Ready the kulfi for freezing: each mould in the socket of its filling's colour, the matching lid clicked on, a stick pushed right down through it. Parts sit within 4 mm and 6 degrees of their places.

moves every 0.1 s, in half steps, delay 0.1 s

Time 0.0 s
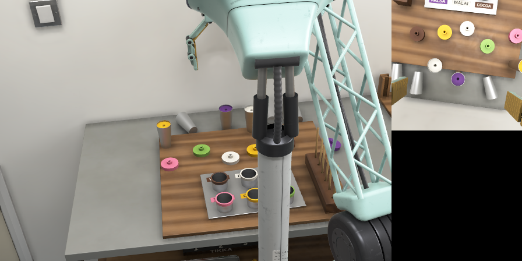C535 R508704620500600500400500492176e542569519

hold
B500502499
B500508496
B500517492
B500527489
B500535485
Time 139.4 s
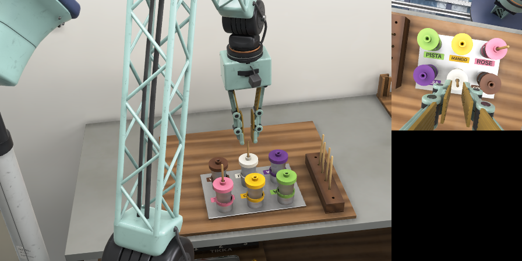C535 R519717549501600497401501489022e485550473

R586458511502500501500
R605496512
R611518512
R610534516501500498500
R609536513
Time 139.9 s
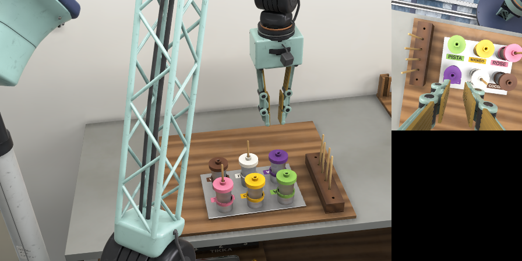C535 R540707551499600498401499488028e493551472

R608536512
R602536513
R585530510504500495500
R562522506
R536512502
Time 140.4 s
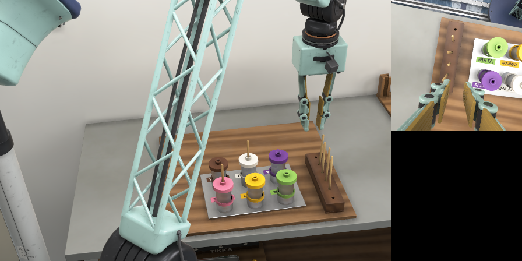C535 R566716555498600499401498488028e510559482

hold
hold
R500500500
hold
hold
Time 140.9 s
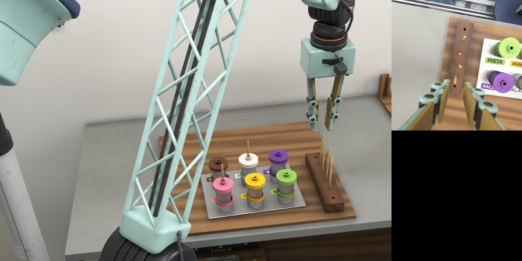C535 R571717555500600500401500488028e512560483

R500516500
R500532500
R500544500
R500544500
R500542500
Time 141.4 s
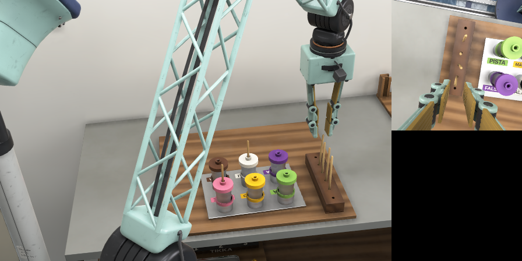C535 R571723555500600500401500488028e514562485

R500534500500500500472
R500520500
R499510502
R500504500
hold
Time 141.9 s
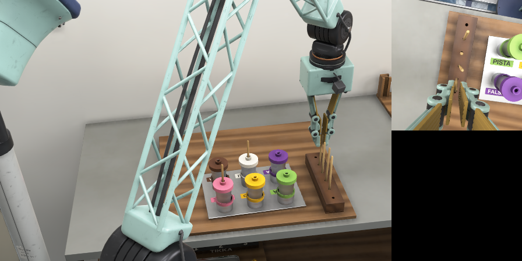C535 R571730555500600500401500488005e517565489

hold
hold
hold
R500476500
R500450500
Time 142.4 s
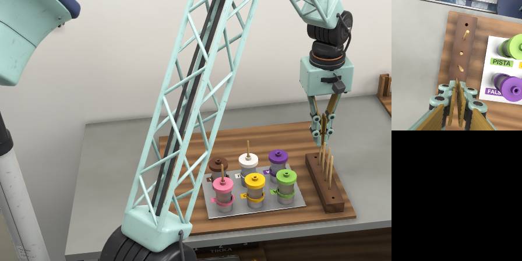C535 R571730555500600500401500488004e517565489

R494422498
R487414498
R468412496497500500500
R449422495
R429438492494500501500
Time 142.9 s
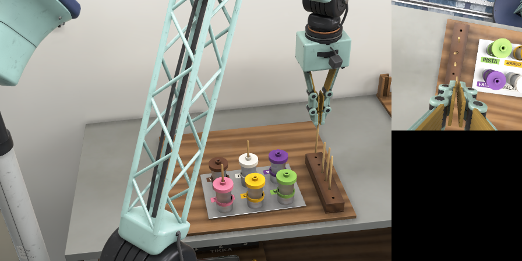C535 R566710555501600500401501488004e508557480

R418452490
R413466491496500502500
R415478490495500504500
R432498492
R454516496
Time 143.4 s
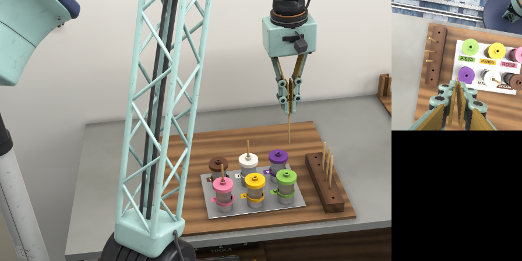C535 R545699552502600497401502488004e493550471

R477516498
hold
hold
R500502500500500500500
hold
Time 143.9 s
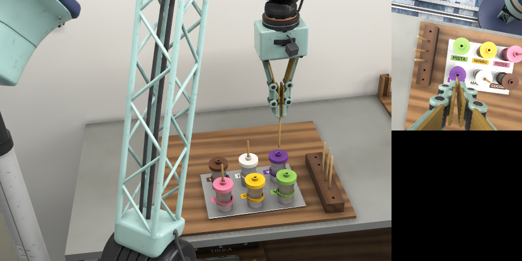C535 R541702552500600497401500488004e492550471

hold
R497506498
R496514495
R496518495
R498518499
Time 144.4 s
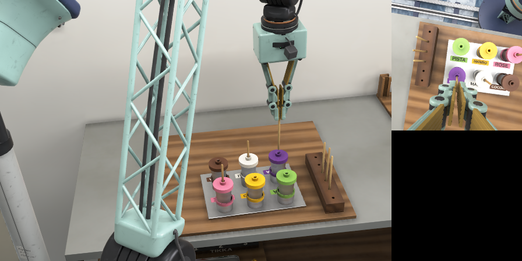C535 R540704551501600496401500488004e492550471

R500522500
R502530501
R500546500
R500566500
R500582500
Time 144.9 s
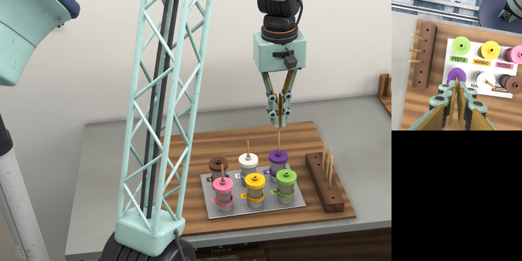C535 R540711551500600496401500488004e494552475

R500582500
R498570499
R498554499
R498532499
hold
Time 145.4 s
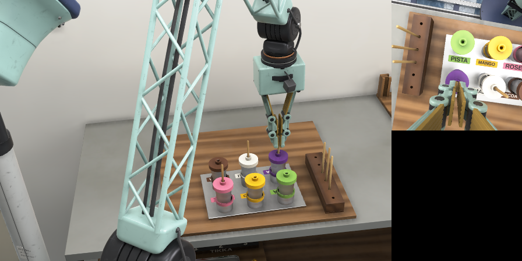C535 R540727551500600496401500488004e499556484

hold
R500506500
R500504500500500500516
R500502500
hold
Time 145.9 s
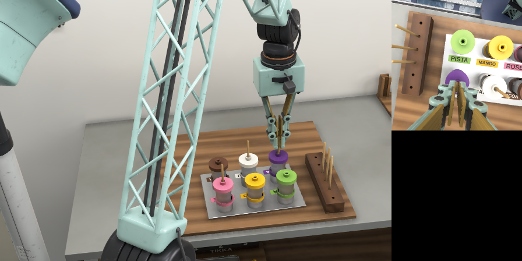C535 R540727551501600496401500488011e499557484

hold
R500496500
R500476500
R501450498
R504426498
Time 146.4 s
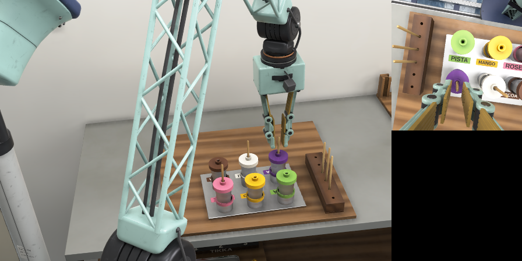C535 R540724551501600496401500488022e498556483

R511416498500500500506
R535428496
R563452489502500501500
R584492487
R589520486502500501500
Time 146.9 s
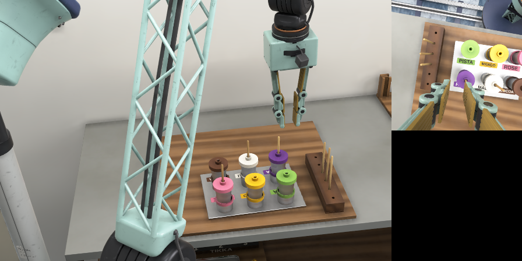C535 R549708550500600498401500488028e496551473

R587540489
R581542488501500498500
R564536490502500497500
R548528493502500497500
R526514495
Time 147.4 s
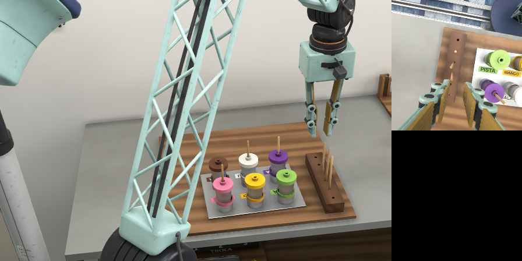C535 R569716547498600500401498488028e510557477

hold
R500500500
hold
hold
hold
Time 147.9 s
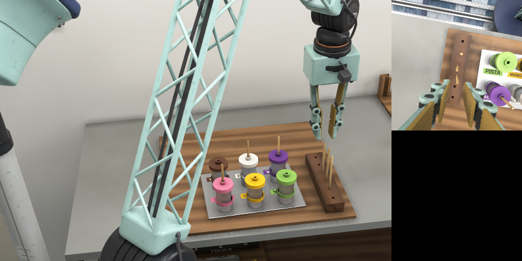C535 R571718547500600500401500488028e512558478

R500516500
R500532500
R500544500
R500546500
R500540500
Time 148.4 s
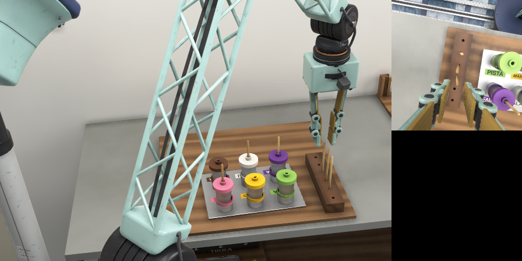C535 R571724546500600500401500488028e514559480

R500532500501500498472
R498520499
R500512500
hold
R500500500
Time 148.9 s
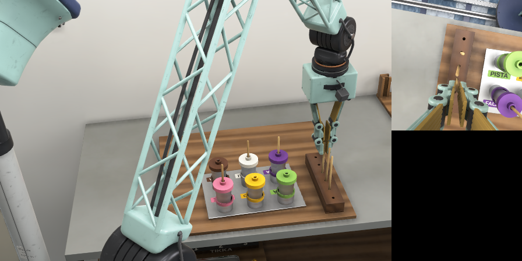C535 R571730546500600500401500488005e517562484

hold
hold
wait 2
R500470500
R498438499
R491408496
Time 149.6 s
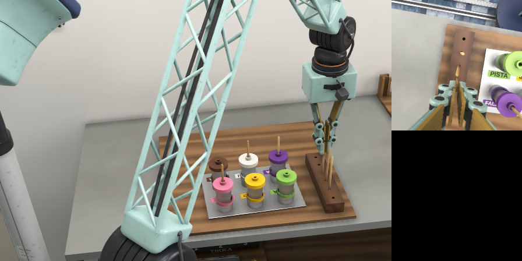C535 R571729547501600500401501488004e516561483

R480404493
R454412481
R427430471496500502500
R407456464
R398474460
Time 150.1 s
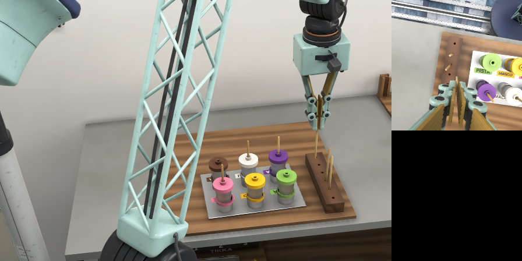C535 R562707543501600501401501488004e501551469

R396488459
R395494458496500505500
R395496458494500505500
R398498460
R416498466
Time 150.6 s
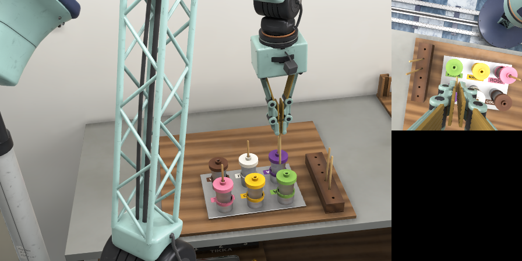C535 R536702532503600499401502488004e484544455

R437500474
R468500486
hold
R498500499
hold
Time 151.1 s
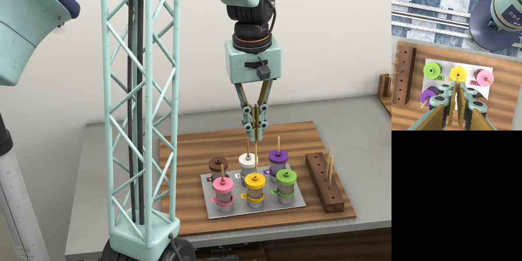C535 R522702527501600497401501488004e478542449

hold
hold
R498508496
R495514494
R496518495
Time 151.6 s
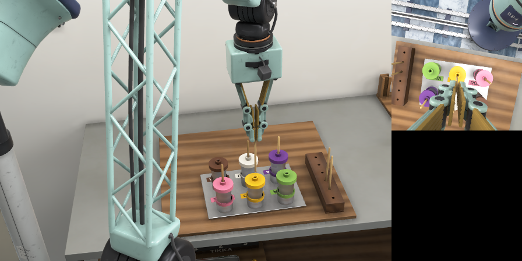C535 R522702526500600497401500488004e478543449

R498518499
R500524500
R500530500
R500546500
R500564500
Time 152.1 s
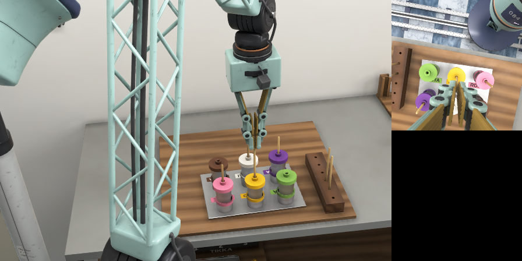C535 R521708526500600497401500488004e480543452

R500578500
R500578500
R498568499
R500550500
R498528499
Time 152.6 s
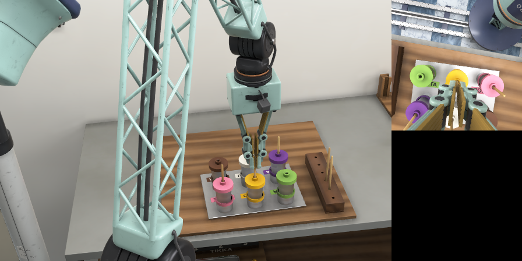C535 R522725526500600497401500488004e487547465

hold
hold
R500508500
hold
R500506500
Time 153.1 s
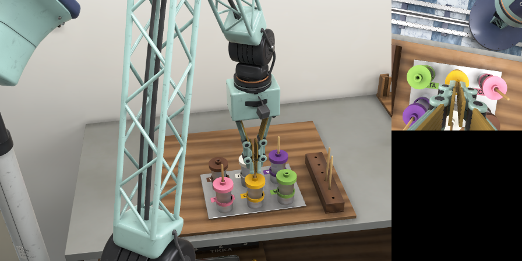C535 R521727526500600497401500488004e488548467

R500504500500500500516
hold
hold
R500502500
hold
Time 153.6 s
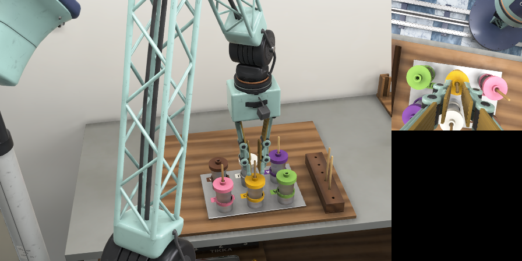C535 R522728526500600497401500488022e488548467

hold
R500496500
R500470500
R500440500
R507414500
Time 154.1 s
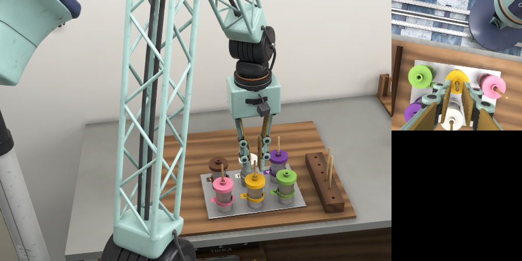C535 R522724526500600497401500488022e487547465

R521406505500500500506
R552426513
R583456522
R603494528499500502500
R607518526500500500500
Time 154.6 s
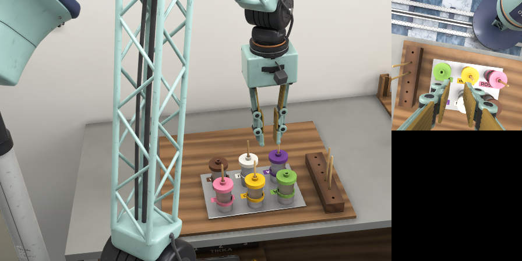C535 R534706529500600498401499488028e484544455

R609532528502500497500
R606536528
R604536527
R600536526502502497500
R585530520
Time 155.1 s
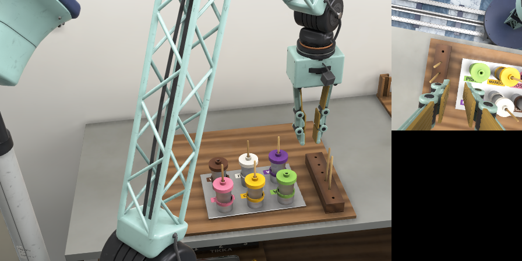C535 R561714536498600498401498488028e502551468

R563522516504500495500
R533514509
R513504502
hold
hold
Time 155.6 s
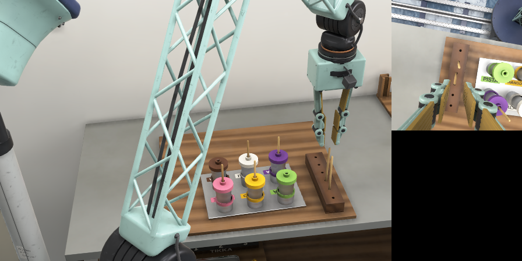C535 R572717539499600500401499488028e512556474

R498502499
hold
hold
R499502502
hold
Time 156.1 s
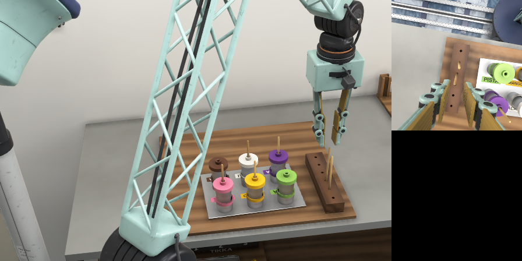C535 R572718539500600500401500488028e511556473

hold
hold
R502514501
R502530501
R500544500
R498546499
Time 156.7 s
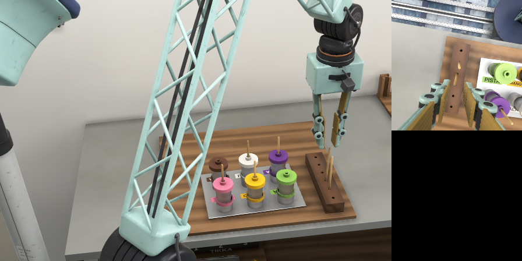C535 R572721539500600500401500488028e512557475

R500540500
R500532500501500498472
R500520500
R500510500
R500504500500500500500
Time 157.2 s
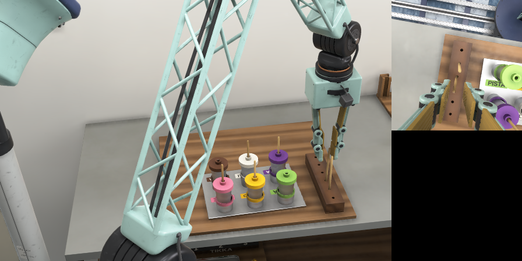C535 R572730539500600500401500488023e516560479

hold
hold
hold
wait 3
R502498501
hold
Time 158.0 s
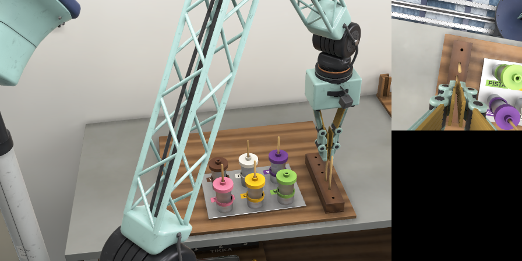C535 R572731539500600500401500488004e517560479

hold
hold
R500476500
R500450500
R494422498
R488414496
